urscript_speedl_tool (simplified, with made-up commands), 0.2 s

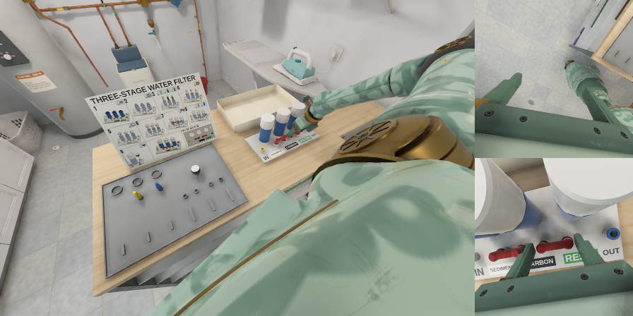R 277 523 559, -19 94 28, 86 2 51, 70. L -527 242 -196, 0 100 0, 73 0 69, 110. Base. Head -43 52. Camera 576, 0 79 61, 100 0 0

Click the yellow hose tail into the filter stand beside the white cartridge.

right: speedl(in_tool([0.008, -0.001, -0.021, 0.00, 0.00, 0.00]), a=5)
right: rq_move(92)
left: speedl(in_tool([0.000, 0.000, 0.000, 0.00, 0.00, 0.00]), a=5)
left: rq_move(0)
set_base([0.000, 0.000, 0.00])
set_head([0.00, 0.00])
